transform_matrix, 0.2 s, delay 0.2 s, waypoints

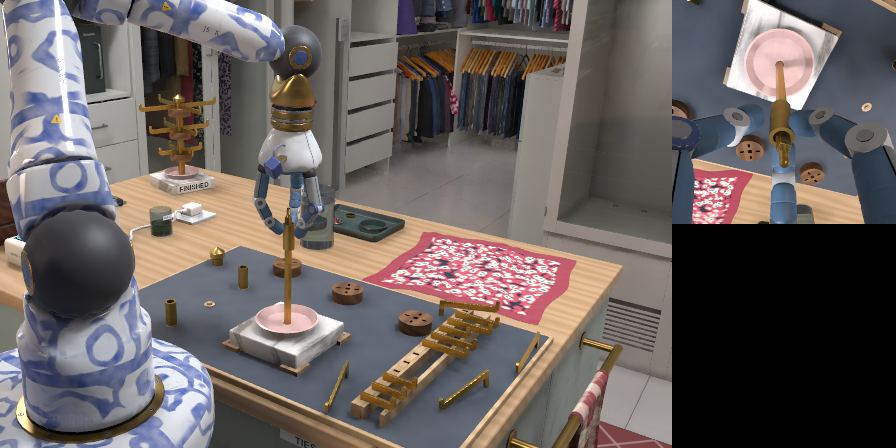R 426 1 212, 2 5 -100, 14 99 5, 19, tips 0 -24 146, 12 6 146, -13 7 146. Base. Camera -376 -604 572, 79 51 -34, 55 -83 3
matrix: -0.990 0.137 0.017 0.426 0.138 0.989 0.049 0.001 -0.010 0.051 -0.999 0.212; gripper: 0.019; thumb: 0.000 -0.024 0.146; index: 0.012 0.006 0.146; middle: -0.013 0.007 0.146
base: 0.000 0.000 0.000

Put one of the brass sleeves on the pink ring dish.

matrix: -0.990 0.131 0.051 0.426 0.141 0.944 0.298 -0.001 -0.009 0.302 -0.953 0.184; gripper: 0.003; index: 0.006 0.003 0.143; middle: -0.006 0.004 0.142
